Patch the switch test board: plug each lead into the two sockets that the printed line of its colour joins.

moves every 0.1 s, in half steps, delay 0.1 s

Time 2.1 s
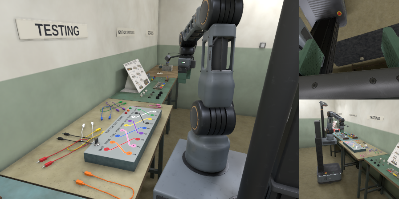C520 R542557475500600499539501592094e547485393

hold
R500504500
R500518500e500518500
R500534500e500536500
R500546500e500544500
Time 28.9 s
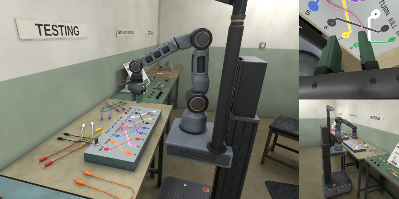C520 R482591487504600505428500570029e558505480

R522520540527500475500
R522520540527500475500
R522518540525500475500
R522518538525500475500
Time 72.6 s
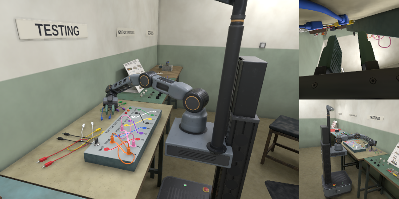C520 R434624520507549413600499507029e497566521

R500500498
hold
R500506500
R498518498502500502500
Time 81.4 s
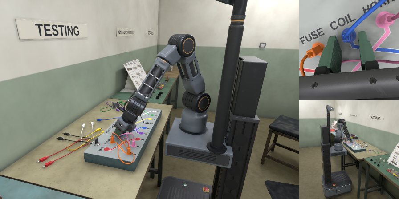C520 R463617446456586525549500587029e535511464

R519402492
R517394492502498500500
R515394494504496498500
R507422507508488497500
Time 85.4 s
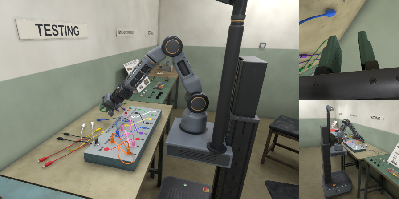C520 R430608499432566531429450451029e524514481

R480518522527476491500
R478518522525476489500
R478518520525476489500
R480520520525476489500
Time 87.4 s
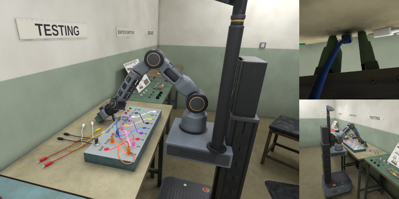C520 R419631510432566531459500409029e504530488

R500500500500500500471
hold
hold
hold
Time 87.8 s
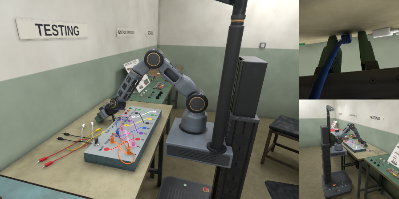C520 R419631510432566531459500409028e504530488

hold
hold
R500496500
R493474495500502502500
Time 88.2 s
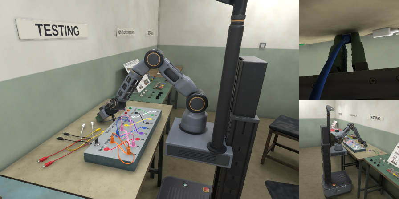C520 R419631510432566531459500409011e504530488

R485450488502504504500
R475438477504506504500
R464440470505510506500
R449456461505512506500
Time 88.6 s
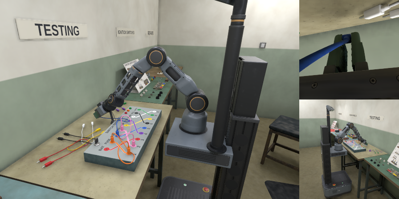C520 R416622507431564534456501410011e507526485

R441476454505514506500
R438508448502514502500
R438534448500512500500
R438550452496510496500
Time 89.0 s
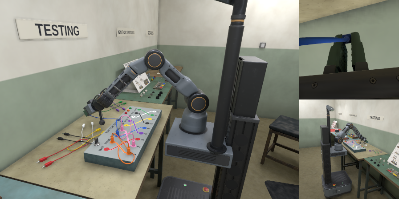C520 R404617498433561542448502415011e502531478

R445554458493508495500
R456548467491504495500
R469538477493502495510
R485520490496500498509
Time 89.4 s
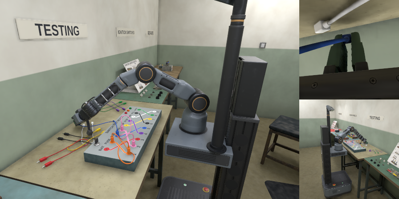C520 R391629488438565544443500418011e491549473

R496506498498500500500
R500498502500500500500
hold
hold
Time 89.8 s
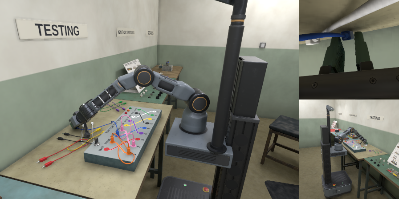C520 R390630487439566543442500418020e491550473

hold
R502496500505500506500
R502494500507500511500
R502496498510500515500
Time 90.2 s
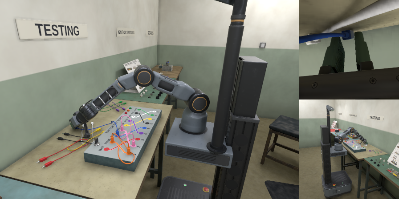C520 R390630487436563545442500418020e491549472

R502498498512500519500
R502502498512500517500
R502504498509500511500
R502504500505500506500
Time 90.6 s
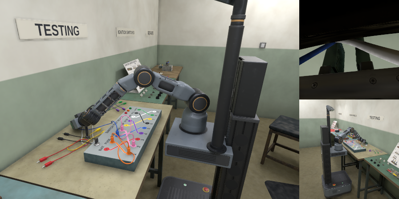C520 R390630486430551550442500418020e491550471

R500502500
hold
hold
R504500500
R506500497500500500480
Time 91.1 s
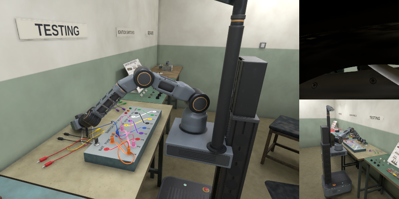C520 R390630486429550550442500418020e490550471

hold
hold
hold
hold
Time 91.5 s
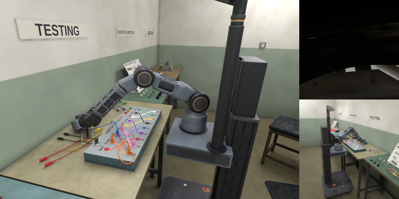C520 R391630486429550550442500418012e491550470

hold
R502496500
R510470499496502498500
R522444498489504495500
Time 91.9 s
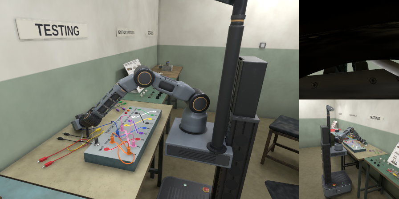C520 R392628486430551550442499419011e492548470

R544436495481510490500
R564448493474514487500
R572458492470514483500
R574464492470516483500
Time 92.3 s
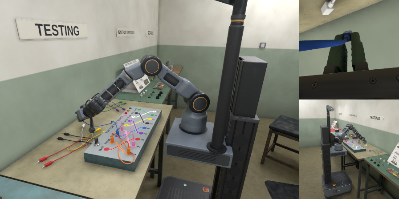C520 R402617485437563546436492424011e499536471

R574468492470516483500
R573470490470516483500
R574470492468516481500
R574472492468516481500
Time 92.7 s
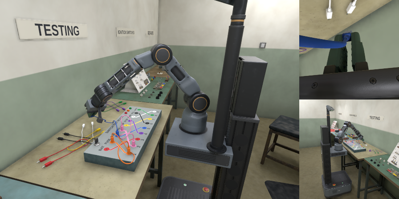C520 R418609483451579537426484435011e511523473

R575472490468516483500
R575472488470516483500
R575474490470516481500
R575474490468516483500
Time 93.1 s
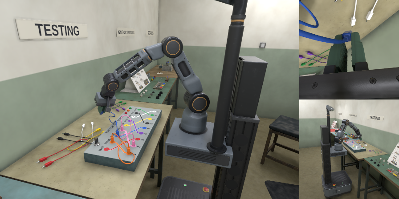C520 R434603481465591522417480448011e523515476

R575474490468516483500
R577476488470516483500
R575478488470514483500
R575480488468514481500
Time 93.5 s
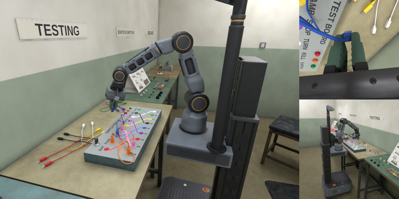C520 R451597478477597504409480463011e536509479

R575484488468516481500
R577488488468516483500
R577496488470516483500
R577504486470516483500
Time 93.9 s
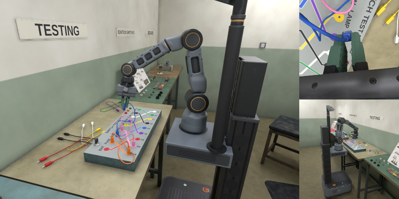C520 R469594475490597480403486481011e550506481

R577520486470514483500
R577534486468514483500
R573554486470514483500
R565568487472514485500
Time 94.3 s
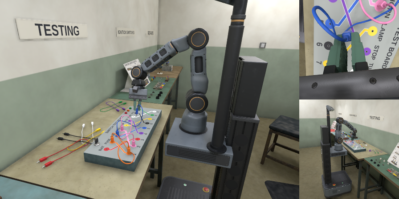C520 R484599472497592461400493493011e555505481

R547566491481510488500
R528552495489506493500
R512530499
hold
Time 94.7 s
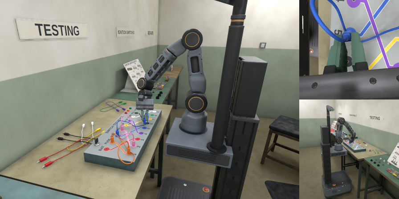C520 R493612471500586450400500500011e548506483

hold
hold
hold
R498502500500498500500
R496504500
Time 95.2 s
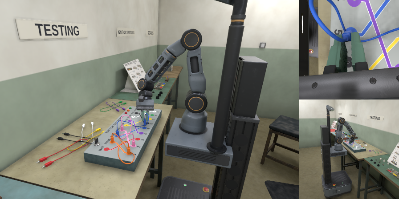C520 R493612471501587450400500499011e548506483

R498508502
R500510502
R500512500
R500512500
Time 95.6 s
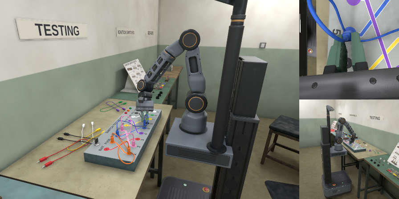C520 R493614471501587450400500499011e547506483

R500510500
R500514498
R500514498
R500514498
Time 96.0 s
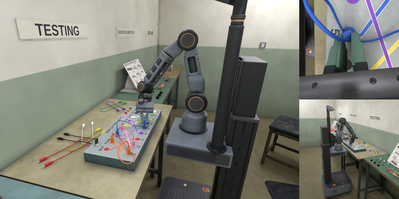C520 R493616471501587450400500499011e544507484

R500514498
R500516498
R500520498
R500522498
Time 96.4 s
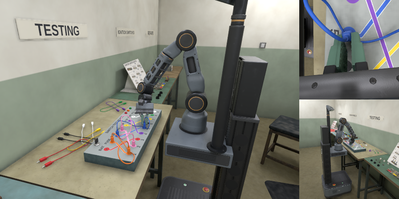C520 R493618471501586449400500499011e543507484

R498500500502500500500
R500498498
hold
hold
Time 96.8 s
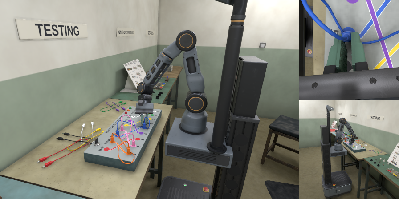C520 R493618471501586450400500499011e543507484

hold
hold
R500500498500500500500
R500500498500500500510
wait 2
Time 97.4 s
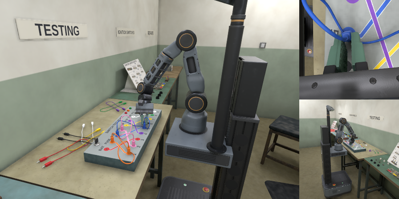C520 R493618471501587450400500499011e543507484

hold
hold
hold
R500498500
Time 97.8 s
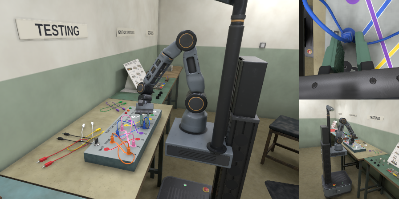C520 R493618471501587450400500499021e543507484

R499494494
R500490486
R500492466
R501496452
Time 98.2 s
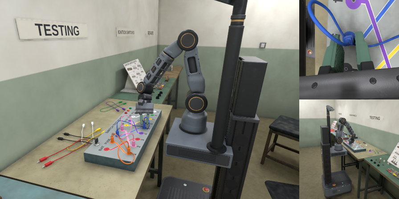C520 R493616467501586450400500499021e545507483

R500500466
hold
hold
R500500500
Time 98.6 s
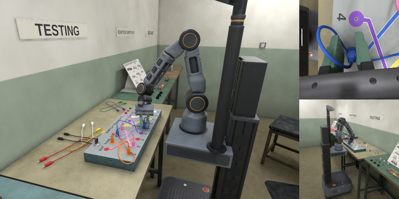C520 R493616463501587450400500499021e545506482

R500504500
R500508500
R500512500
R500512500
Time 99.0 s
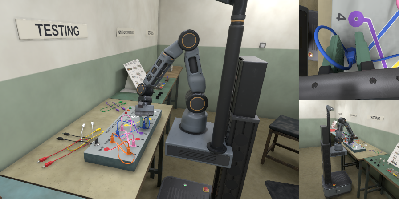C520 R493618463501587450400500499021e544507482

R500512500
R500500500
hold
hold
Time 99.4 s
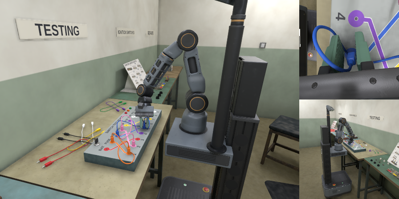C520 R493618463501587450400500499021e543507482

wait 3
R500500502
R499500512
R500500522
R501500526
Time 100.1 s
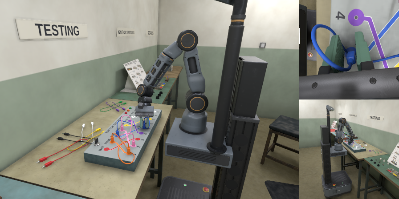C520 R493618464501586450400500499021e543507483

R501500526
R499500526
R499498526
R500494516
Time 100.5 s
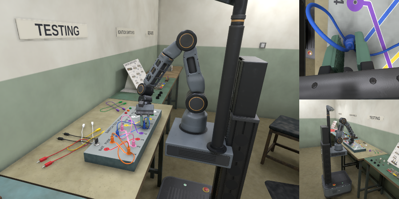C520 R493618470501586449400501499021e542507484

R498490504
R498492500
R498496502502500502500
hold
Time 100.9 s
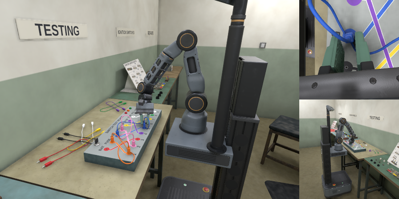C520 R493617470501586449400500499021e544507484

R498498502502500500479
hold
hold
R500500500
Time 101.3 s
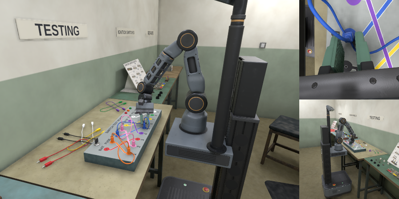C520 R493617471501587450400500499021e544507484

hold
hold
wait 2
R502504500
R502508500
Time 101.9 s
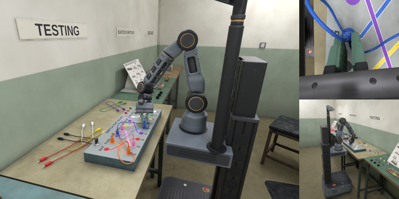C520 R493617471501587450400500499011e544507484

R502512500
R502518500
R502522500502500500500
R500500500500500500500
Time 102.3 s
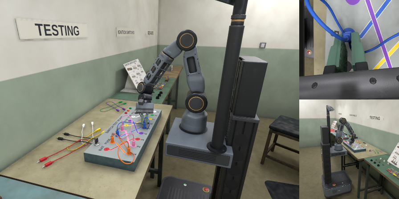C520 R492617471500586448400499499011e543507484

R502500498504500500500
hold
hold
hold
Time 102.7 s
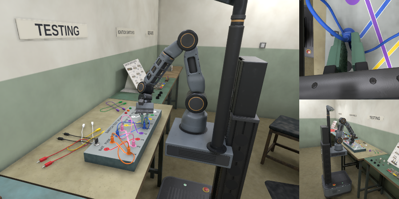C520 R492617471500587450400499499011e544507484

hold
R502488500
R502472500
R502452500
R502444500
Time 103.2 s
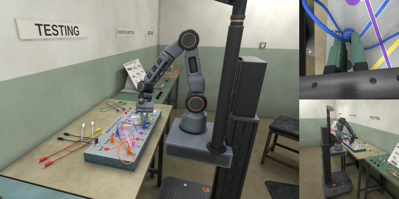C520 R493614471500587450400499499011e547506483

R500444500
R500446500
R500466500
R500490500500500498500
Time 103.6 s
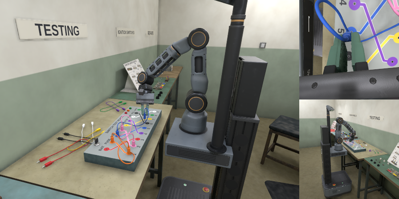C520 R493602471500587450400499499011e557505481

hold
hold
hold
hold
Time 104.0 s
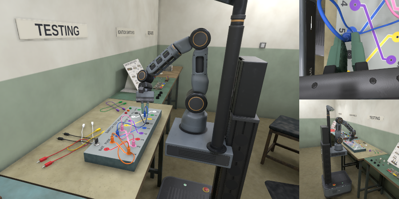C520 R493601471501587450400500499011e558505481

R500502500
hold
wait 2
R499520494
R499540490
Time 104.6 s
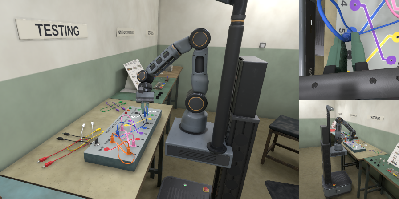C520 R493601470501587450400500499011e556505481

R498548498
R499546508
R499528510
hold
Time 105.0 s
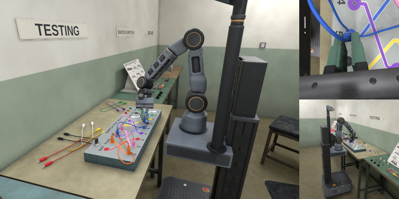C520 R493610470501587450400500499011e550506482

hold
hold
R500508500
R500514498
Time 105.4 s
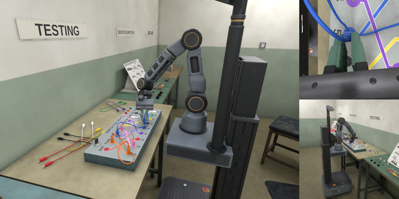C520 R492612471501587450400500499011e548506483

R491510491
R480504482
R476500479
R478498480
